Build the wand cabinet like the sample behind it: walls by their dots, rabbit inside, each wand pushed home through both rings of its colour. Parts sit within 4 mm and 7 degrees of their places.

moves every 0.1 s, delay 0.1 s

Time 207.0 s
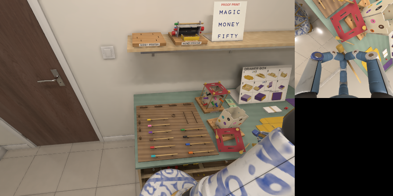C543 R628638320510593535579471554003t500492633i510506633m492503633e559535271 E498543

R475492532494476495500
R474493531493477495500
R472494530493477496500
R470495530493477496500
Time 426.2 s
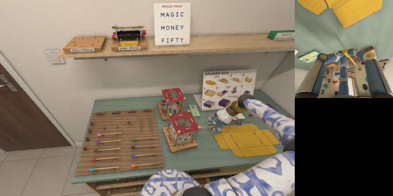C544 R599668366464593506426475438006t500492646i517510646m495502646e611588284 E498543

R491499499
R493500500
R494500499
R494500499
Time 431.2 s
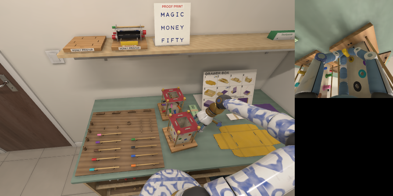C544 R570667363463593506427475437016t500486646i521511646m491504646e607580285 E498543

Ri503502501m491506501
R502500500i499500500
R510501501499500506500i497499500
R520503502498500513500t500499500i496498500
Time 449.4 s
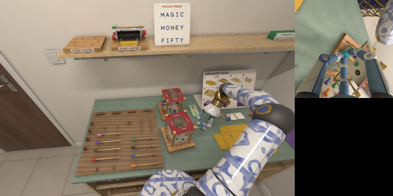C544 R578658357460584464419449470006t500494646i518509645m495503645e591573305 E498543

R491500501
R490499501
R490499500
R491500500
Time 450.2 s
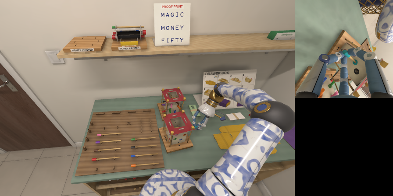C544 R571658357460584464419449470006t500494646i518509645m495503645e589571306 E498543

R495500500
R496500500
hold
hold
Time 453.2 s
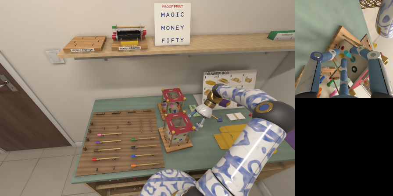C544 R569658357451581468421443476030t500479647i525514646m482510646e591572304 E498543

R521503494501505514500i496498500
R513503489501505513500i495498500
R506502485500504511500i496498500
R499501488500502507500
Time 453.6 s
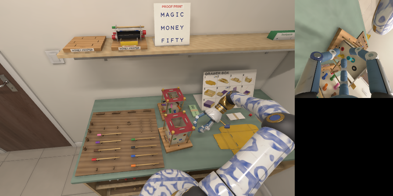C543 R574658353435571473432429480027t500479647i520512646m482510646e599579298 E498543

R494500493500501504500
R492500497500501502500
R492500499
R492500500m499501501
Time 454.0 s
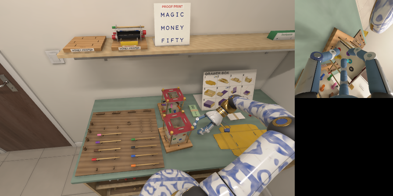C543 R572659351431568474434427481025t500479647i518511646m483509646e600578297 E498543

R492500500
R492500500m497503502
R493500500m497504502
R493499501
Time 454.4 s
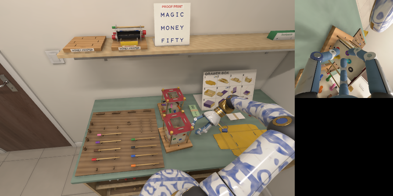C544 R569659351431568474435427481025t500479647i518511646m483509646e600577297 E498543

R493499501m497503501
R493500500
R493500500
hold
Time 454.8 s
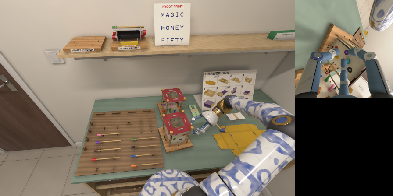C544 R566659351431568474434427481026t500479647i518511646m482510646e599577297 E498543

Rm497503502
Rm497504502
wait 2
R508500499t500497500i502501500m494505501
R515497499t500495500i504502500m492507501
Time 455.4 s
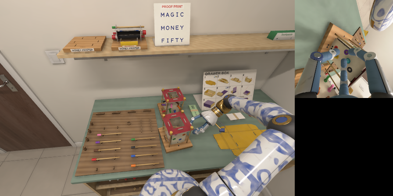C544 R566658351431568474435427481026t500479647i518511646m482511647e599577297 E498543

R515484501i504502500m493505500
R508470502t500497500m498500499
R496455502m501498499
R483448500m502497499
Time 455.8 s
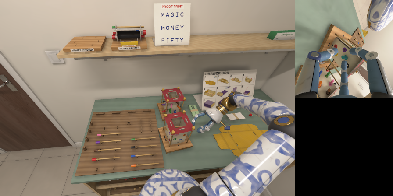C544 R571650352432568474434427481038t500474647i522513646m475515647e597572295 E498543

R466453497m502498500e484469488
R451465493e482470488
R443479490e480473490
R438489488499501500500e478475492
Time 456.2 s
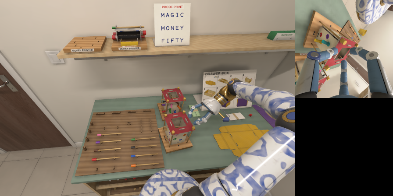C544 R554632350432569474434427481037t500474647i522513647m477513647e589559290 E498543

R439497488498505495500e474473492
R441502487496509490500e467470492
R441506487496513488500e460469492
R443509488496515487500e456472492
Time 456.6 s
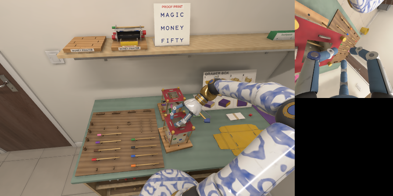C543 R529631344437574477426434490036t500474647i522513647m477513647e575546286 E498543

R444511487495517485500
R445513487496518484500
R447514488497519484500
R447515488497521484500
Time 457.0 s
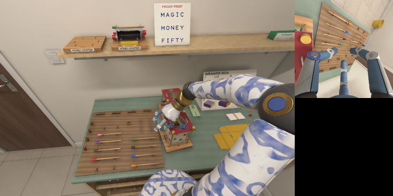C544 R505636339450586486413452514036t500474647i522513647m477513647e555537283 E498543

R448515488498523484500
R448516488500523485500
R449516488501524486500
R449516488502524486500
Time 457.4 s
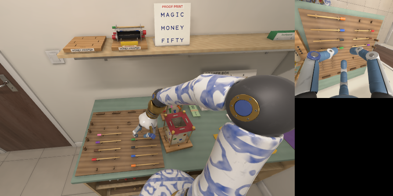C543 R484644334469595497414473544036t500474647i522513647m477513647e538534284 E498543

R449515488503524486500
R449516488504525487500
R449517488506525488500
R448517487507525489500
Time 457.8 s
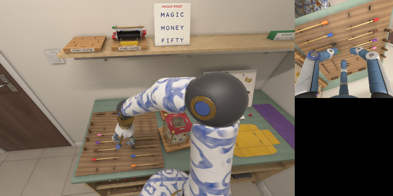C544 R462651329490599509431487571036t500474647i522513647m477513647e519538290 E498543

R448517487508525490500
R448518487509525490500
R448520487510524491500
R451521487511523491500
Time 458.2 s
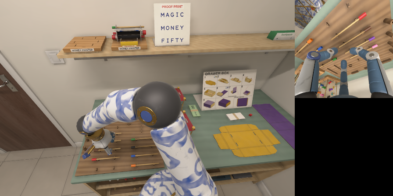C544 R441658324511597520459486590036t500474647i522513647m477513647e493550292 E498543

R454523488512523492500
R460525490512521493500
R475524493509515495500
R489521496506509497500
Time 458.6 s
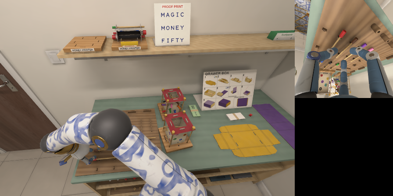C544 R423668320530591529486474596036t500474647i522513647m477513647e471569287 E498543

R498512499503504499500
R500504500
hold
hold
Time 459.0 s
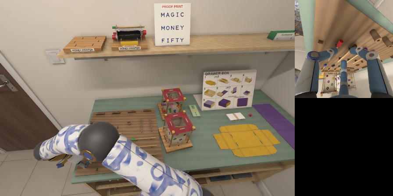C544 R422672320533589531491471595036t500474647i522513647m477513647e468572287 E498543

R500512500
R500522499
R500521499e495512505
R501513500
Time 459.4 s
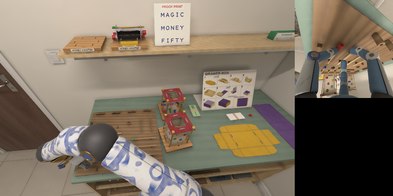C544 R422678319533589531491471595036t500474647i522513647m477513647e466576288 E498543

R501507501
hold
hold
hold
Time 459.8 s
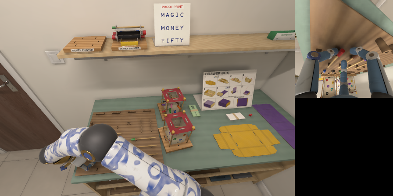C543 R422681319533589530491471595036t500475646i522513647m477513647e466577288 E498543

Rt500503501i496498500m505497500
hold
Rt500504501i496498500m505497500
Rt500499500i496497500m505497500
R500501501t500498500i496497500m505497500
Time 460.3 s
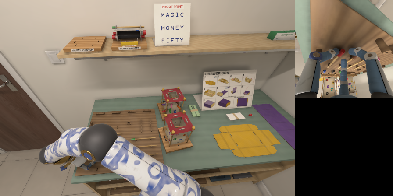C543 R422681319533590530491471595027t500478647i519511647m482510647e466577288 E498543

Ri496497500m505497500
Ri496498500m505497500
Ri495498500m505497500
Ri495498500m505497500
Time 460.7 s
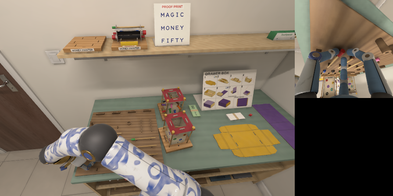C543 R422681319533589530491471595019t500477646i514508647m488507647e466577288 E498543

Ri495497500m505497500
Ri495497500m506497500
Ri495497500
Ri495497500m504498499
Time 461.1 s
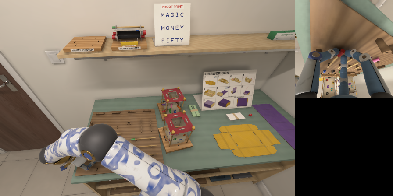C543 R422681319533589530491471595011t500477646i509505647m494504648e466577288 E498543

Rt500500501i498499498m503498498
hold
Ri499500498
hold
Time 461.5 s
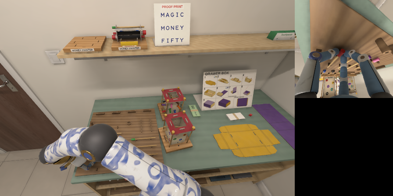C543 R422681319533589530491471595009t500477646i508504646m494503647e466577288 E498543

hold
Rt500503498i494497497m507497496
R500500500t500508497i489494494m512494493
Rt500512494i483491489m517490488
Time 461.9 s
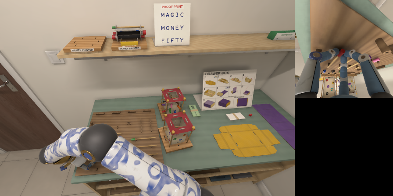C544 R422681319533589530491471595007t500478646i507503646m495502647e466577288 E498543

R501498500t500509496i486493491m514492490
R502491501500499500500t500507497i489494493m512494492
R506484501499498499500
R521485502496496498500i489495494
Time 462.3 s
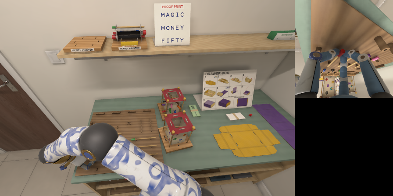C544 R423677319533589530489471595006t500479646i507503646m496501646e467574288 E498543

R538490504494494497500m512494493
R551493505493493496500
R558494505493492496500t500509497i487494493m513493492
R562495504492492496500t500510496i485493491m515492490
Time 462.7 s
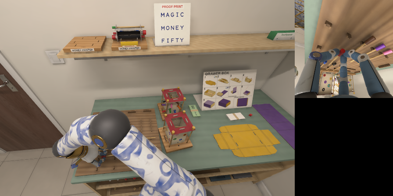C544 R443674321534591526478481596006t500479646i507503646m496501646e479561292 E498543

R562497504492492496500t500511495i484492489m517492488
R563498505492492495500
R563499505493492496500
R560500507493493497500i484492490
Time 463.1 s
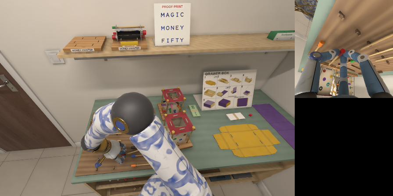C544 R470673323535591521465492593005t500479645i507502646m496501646e493551294 E498543

R555502509494494497500e527489509
R542502510496496497500
R530501509t500509497i486493492m514493491
R515500505t500508497i488494493m513494492
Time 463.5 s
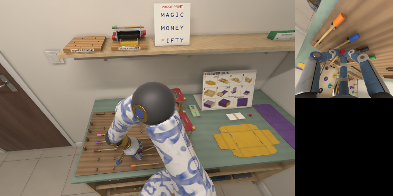C544 R488674327537591517459499591005t500479645i507503646m496501646e502547296 E498543

Rt500507497i488495493m512494492
hold
hold
hold
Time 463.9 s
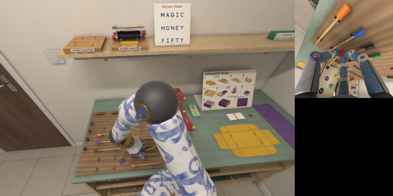C544 R490674328537591517460499591006t500479646i507503646m496501646e502547296 E498543

R506500504500500499500
R513500507
R515500507500500499500
R513499506501500499500
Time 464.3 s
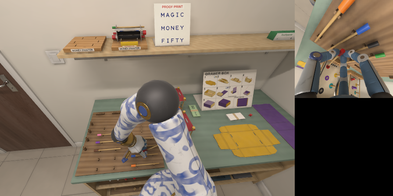C544 R494674330538591517459500591006t500479646i507503646m496501646e504547297 E498543

R510499505
R508500503
R507500502
R506500503
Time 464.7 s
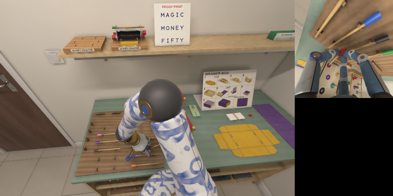C544 R498674332539590518459499591006t500479646i507503646m496501646e505546297 E498543

R506500503
R507500503
Rt500509497i487494492m514493492
Rt500510496i485493491m515492490
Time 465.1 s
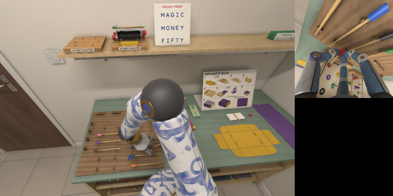C543 R500674333539590518460499591006t500479646i507503646m496501646e506546297 E498543

Rt500511495i483492489m517491488
hold
R502500500t500512495
R504500502
R506499503
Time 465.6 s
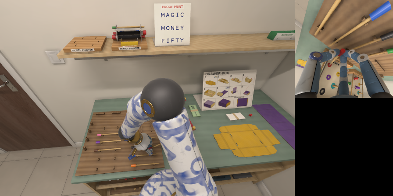C543 R501674333539590518459499591005t500480646i507502646m496501646e506546297 E498543

R507499504t500511495
R508499504499500501500
R509500504
R509500503
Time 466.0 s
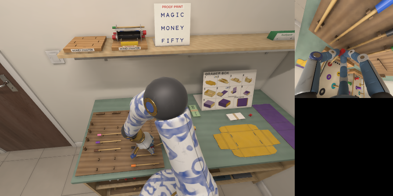C544 R503674334538591517459500591005t500480646i507502646m496501646e508545298 E498543

R509499503
R509499504
R509500505
R509500504
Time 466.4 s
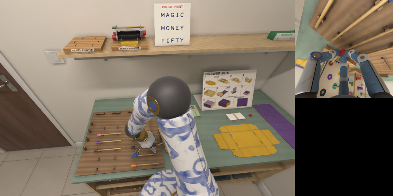C543 R507674336538591517459500591005t500480646i507502646m496501646e510545298 E498543

R509500504
R509500504
R509500504
R509500504
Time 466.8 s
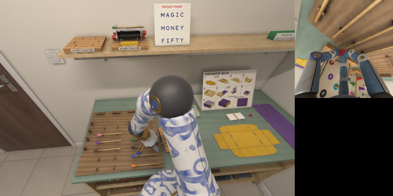C544 R510674337538591517459500591005t500480646i507503646m496501646e511545298 E498543

R509500504
R509500504
R509500504
R509500504
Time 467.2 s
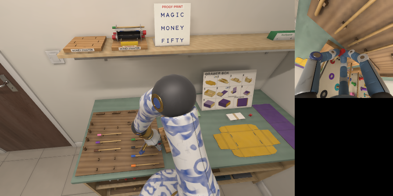C543 R514674339538591517460500591005t500480646i507503646m496501646e512544299 E498543

R509500503
R509500503
R509500504
R509500504
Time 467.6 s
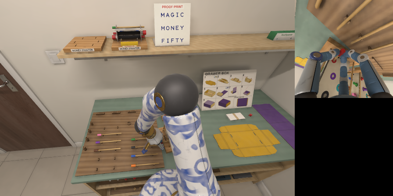C543 R517674340538591517459500591005t500480646i507502646m496501646e514544299 E498543

R508499504
R506499503
R506500503
R505500503
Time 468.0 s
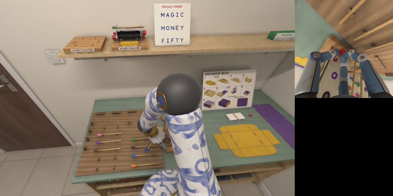C543 R520674342538591517459500591005t500480646i507502646m496501646e515544300 E498543

R504500502
hold
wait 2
R499500500
R498500500t500508497i487494493m513493492
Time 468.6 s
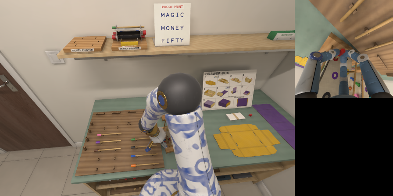C544 R521674342538591517459500591005t500480646i507502646m496501646e515544300 E498543

R498500500t500503499i496498498m505498498
Rt500499500i501500500m499500500
Rt500499500i501500500m499500500
Rt500499499i501501499m499501499
